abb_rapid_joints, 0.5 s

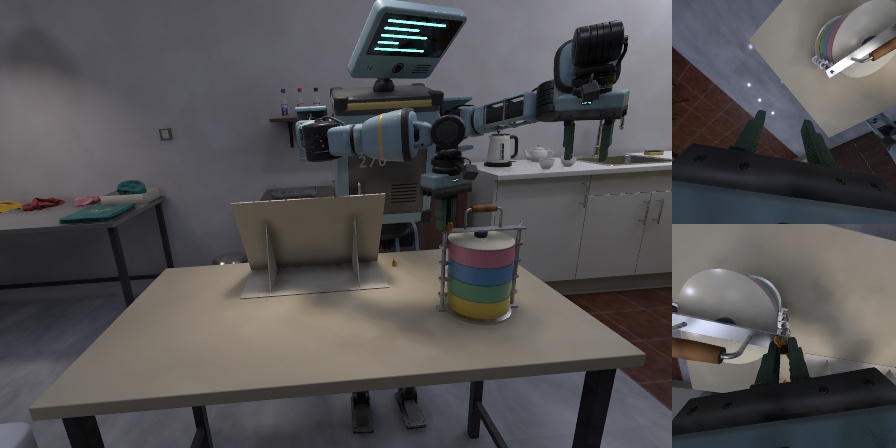R joints 100 -1 -86 65 -93 93 42, 506 47 1041, 0 0 -100, 40 -92 0, 13. L joints 113 35 -81 63 87 -115 -24, 556 322 1190, -8 12 -99, -79 -61 -1, 50. Torso joints 501. Base. Camera 1266 -240 1287, -96 4 -29, 6 100 -5
T_ROB_R: MoveAbsJ [99.7,-0.5,-85.7,64.9,-93.3,93.2,41.6], vmax, fine, tool0;
T_ROB_R: g_MoveTo 12.9;
T_ROB_L: MoveAbsJ [112.6,34.5,-81.1,63.3,87.5,-114.8,-24.0], vmax, fine, tool0;
T_ROB_L: g_MoveTo 50.4;
Set_torso [501.0];
Set_base [0.0,0.0,0.0];

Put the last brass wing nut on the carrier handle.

T_ROB_R: MoveAbsJ [99.7,-0.5,-85.7,64.9,-93.3,93.2,42.5], vmax, fine, tool0;
T_ROB_R: g_MoveTo 41.9;
Set_base [0.0,-0.1,0.0];
